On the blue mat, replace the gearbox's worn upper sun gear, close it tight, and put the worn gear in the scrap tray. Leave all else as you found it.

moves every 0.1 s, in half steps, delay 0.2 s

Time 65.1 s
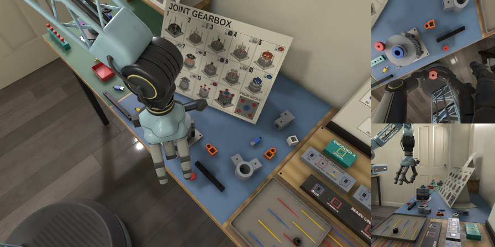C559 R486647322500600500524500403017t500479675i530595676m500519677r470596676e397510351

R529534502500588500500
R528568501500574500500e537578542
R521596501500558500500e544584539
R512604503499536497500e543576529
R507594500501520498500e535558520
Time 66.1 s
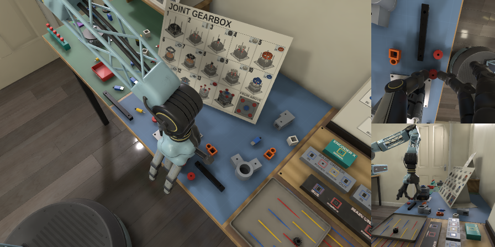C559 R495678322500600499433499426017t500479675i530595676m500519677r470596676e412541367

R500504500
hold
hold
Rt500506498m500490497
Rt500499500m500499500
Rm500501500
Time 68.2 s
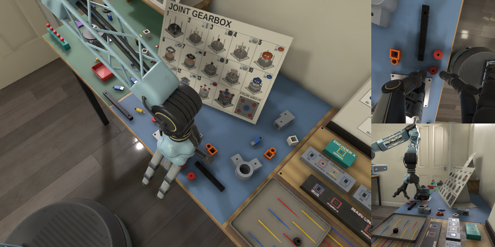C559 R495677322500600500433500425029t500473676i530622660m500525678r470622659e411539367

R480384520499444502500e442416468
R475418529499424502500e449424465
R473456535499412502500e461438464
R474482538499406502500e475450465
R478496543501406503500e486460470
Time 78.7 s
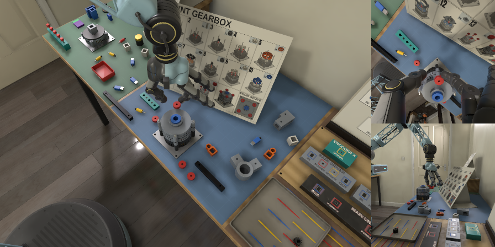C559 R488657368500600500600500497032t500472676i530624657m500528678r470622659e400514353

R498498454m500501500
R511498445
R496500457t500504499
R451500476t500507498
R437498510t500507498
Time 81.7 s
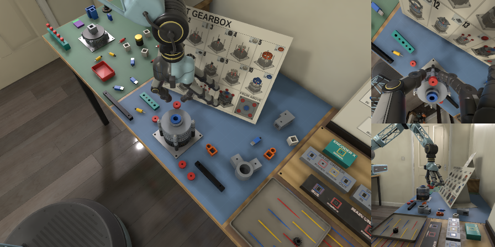C559 R493657368500600500600500497026t500472676i530624657m500521677r470622659e402515354

R511498445t500502499e511492486
R497500460t500504499
R450500478t500507498
R438498508t500506498
R474498533t500502499
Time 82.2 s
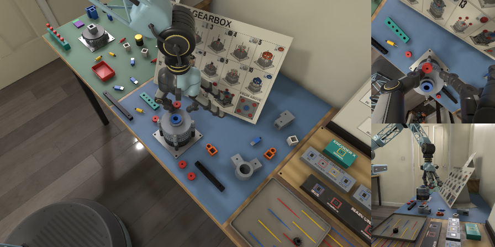C559 R493657358500600500600500497032t500470676i530624657m500525678r470622659e405514351

R501500548t500500501
R489502555t500499501m500497499
R502500542m500495498
R550500522m500491498
R563502490
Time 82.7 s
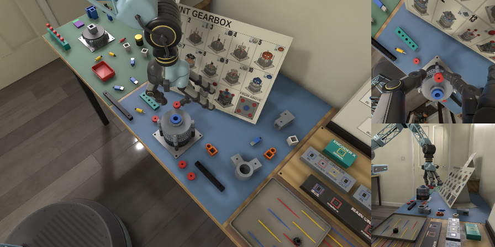C559 R486657367500600500600500496036t500472676i530624657m500532679r470622659e399513353

R527500465m500499500e520502491
R498496454
R510498450t500503499m500501500
R497502460
R451500481t500506498
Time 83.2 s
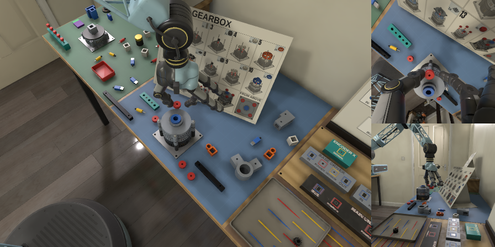C559 R493657362500600500600500497033t500469677i530624657m500525678r470622659e404515353

R437498510
R473498535
R502502546t500500501
R489504555t500500501
R490500539m500495499
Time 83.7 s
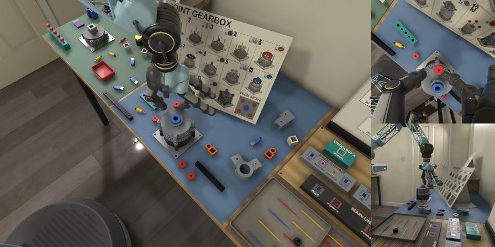C559 R488657361500600500600500496034t500473675i530624657m500530679r470622659e401511351

R522502518m500492499
R539504491e523518505
R522502469m500499500
R500498467m500501500
hold
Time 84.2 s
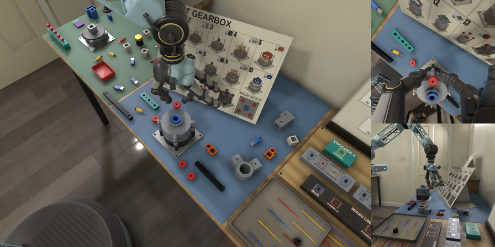C559 R491658366500600500600500497029t500472676i530624657m500524678r470622659e402515354

R502500497
hold
hold
hold
Rt500503499m500498500r500502498
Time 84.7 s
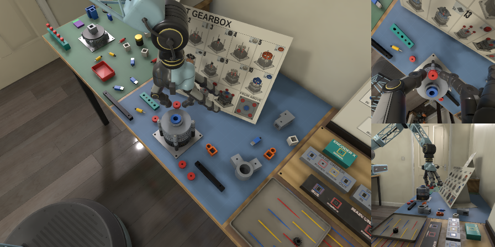C559 R491657363500600500600500497030t500472676i530624657m500525678r470622659e402514352

Rt500506499m500495500
hold
Rt500505500m500495500
Rt500501500m500499500
Rt500504498i500497503m500492497r500501499
Rt500509496i500493506m500484493r500498502
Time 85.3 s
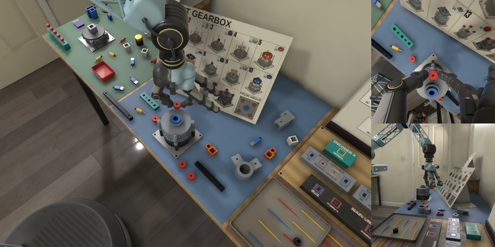C559 R491657363500600500600500497021t500477676i530624657m500522678r470621660e402514353

Rt500512495i500493506m500480492r500494505
Ri500492506m500482493r500492506
Rt500512496i500492506m500482493r500492506
Ri500492506r500493505
Ri500492505r500493504
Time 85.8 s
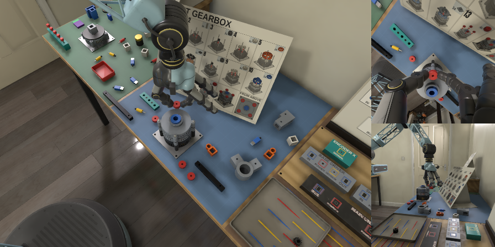C559 R491657363500600500600500497017t500479675i530616664m500519677r470614666e402514353

Rt500509497i500492505m500485495r500494504
Rt500504499i500492505m500493498r500494504
R500498500i500492505r500494503
R500496500r500498501
R500494500r500499500
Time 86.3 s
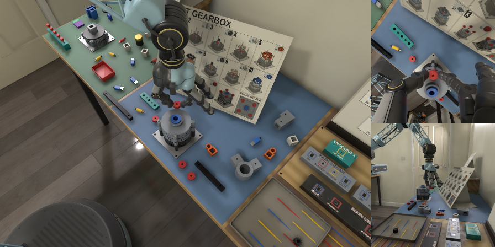C559 R491657363500600500600500497018t500478675i530604672m500520677r470605672e402514353

R500492500i500499500r500497501
R500490500
R500490500i500499500r500496502
R499490497i500497501r500496502
R499492497
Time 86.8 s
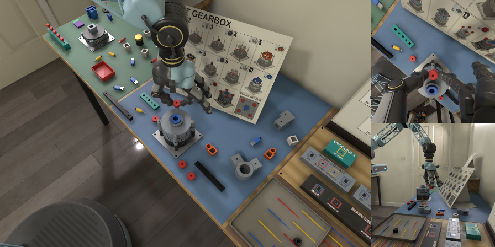C559 R491655363500600500600500497019t500478675i530599675m500520677r470599674e402513352

R500494500i500497501
hold
hold
hold
R496484500500490500500
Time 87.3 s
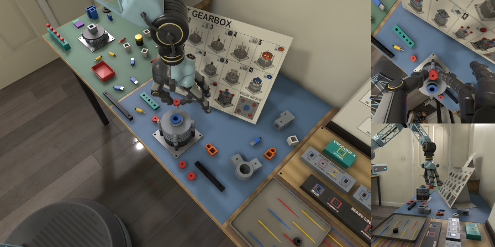C559 R491654363500600500600500497019t500478675i530595676m500520677r470596676e401512352

R491468499500474500500
R483464497500452500500
R475478494499432502500t500506498m500491497r500499500
R470490495499416502500t500507497m500488496e498466461
R468496494500408500500t500509497m500486495e501468461
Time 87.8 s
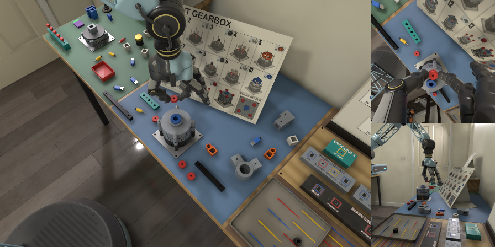C559 R489649363500600500599500515019t500478675i530595676m500520677r470596676e400508348

R467498496500406500500t500510496m500484494
R468500494499408502500t500511496m500483493
R467500496499408502500t500512496m500482493
R467500496501406503500m500481493
R465498495501406503500e505478458
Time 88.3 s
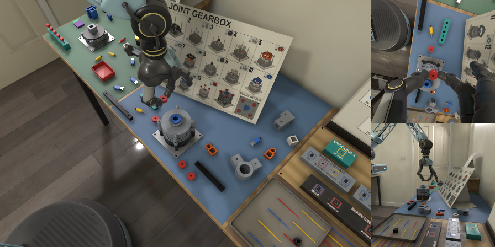C559 R480648361500600500551500586017t500479675i530595676m500519677r470595676e400499337

R468500494500406500500e503480462
R465500495500406500500e505480463
R468498494500408500500e507480462
R468500494499408502500e507484462
R467500496501406503500e507486462
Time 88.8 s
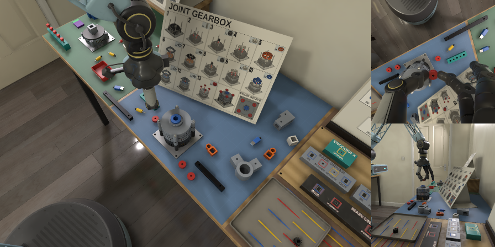C559 R472648360500600500476500597017t500479675i530595676m500519677r470595676e402493326

R465500495501406503500
R468500494502406501500
R467508496500406500500
R467524496500410500500
R472562496500424500500
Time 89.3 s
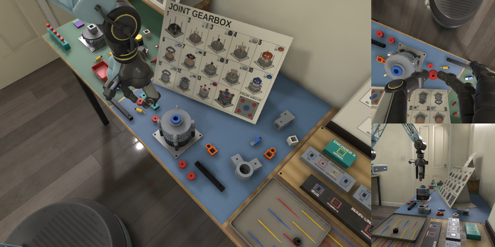C559 R463648359500600500408500538017t500479675i530595676m500519677r470595676e404490316

R481594497502442501500
R489606498501468503500e560552540
R496596500500488500500e551554546
R497580501e541548540
R499566497e535540531
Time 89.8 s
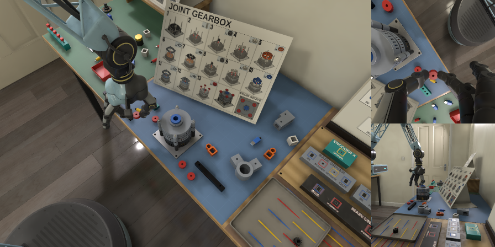C559 R458667358499600499401499487017t500479675i530595676m500519677r470595676e415496318

R501550498e526532523
R500534500e516522515
R500518500t500510496m500485494r500499500e507512507
Rt500506498i500499501m500491497e501502503
Rt500504499m500493498
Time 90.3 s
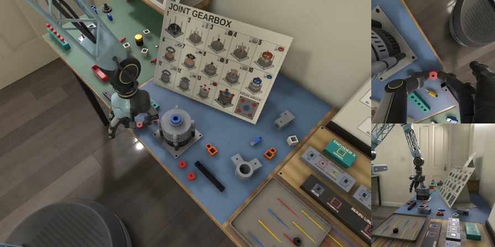C559 R457681358500600499401500487017t500479675i530595676m500519677r470595676e423506326

R500498500500498500500i500499500
hold
R500500500m500492497
Rt500504499m500494498
Rt500501500m500498500
Rt500499500m500501500
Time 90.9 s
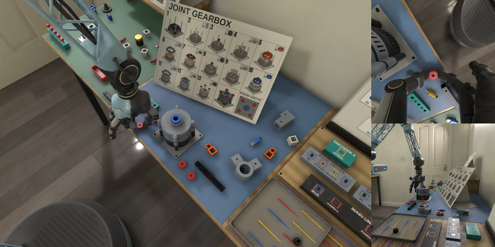C559 R458681358500600500401500486018t500478675i530593676m500520678r470594676e423507326

hold
Rt500499500m500501500
Rt500499500
Rt500496500i500502500m500503500r500502499
Rt500493500i500511495m500506500r500512494
Rt500493500i500517491r500517491
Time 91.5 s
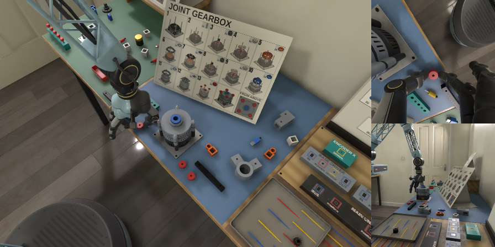C559 R457681358500600500401500486022t500477676i530594676m500522678r470594676e423507326

Rt500496500i500520488m500503500r500521488
Ri500516489r500518488
R500498500i500513490r500513491
R500494500i500509493r500507494
R498478499r500504497
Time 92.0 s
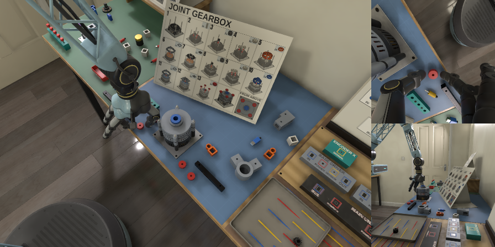C559 R458682358500600500401500486034t500470676i530615665m500527678r470616664e423507326

R498458499r500503497
R500432500i500501499
R502418501r500502498
R502414501e454448461
R500418500e454454464
